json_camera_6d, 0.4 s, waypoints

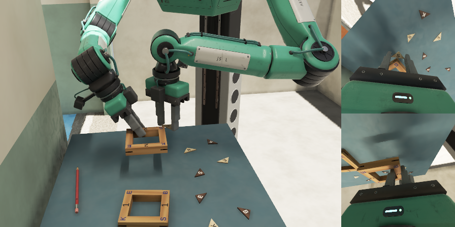R -79 43 847, 52 75 42, -9 -44 89, 17. L -7 26 866, 2 90 43, 76 26 -59, 39. Camera 492, -3 -90 -43
{"right": {"position": [-0.079, 0.043, 0.847], "rotation": [-0.852, 0.499, 0.160, -0.090, -0.440, 0.893], "gripper": 0.017}, "left": {"position": [-0.007, 0.026, 0.866], "rotation": [0.648, -0.342, 0.680, 0.761, 0.262, -0.593], "gripper": 0.039}}

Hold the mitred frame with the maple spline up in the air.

{"right": {"position": [-0.080, 0.043, 0.847], "rotation": [-0.851, 0.500, 0.159, -0.090, -0.438, 0.894], "gripper": 0.000}, "left": {"position": [-0.010, 0.028, 0.865], "rotation": [0.641, -0.339, 0.688, 0.767, 0.256, -0.588], "gripper": 0.031}}
